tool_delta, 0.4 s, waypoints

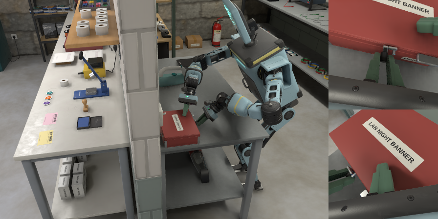R 103 988 1503, -26 69 -67, -94 -1 35, 0. L 185 1022 1458, -70 70 -11, -19 -3 98, 14. Base. Camera 1074, -1 53 85, 100 2 0

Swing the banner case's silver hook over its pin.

R493502505501497501500 L496513503502499503497 B500500500
